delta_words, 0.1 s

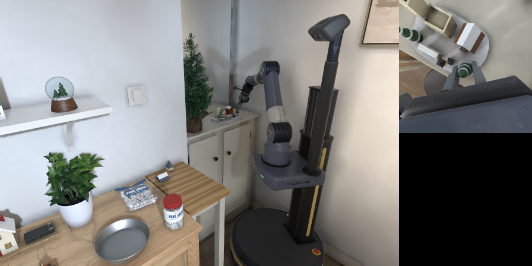R 277 483 1679, -38 92 4, 9 0 100, 31. Base. Camera 648, -1 37 93, 100 2 0

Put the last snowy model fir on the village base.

R down 2 close 31 B500500500
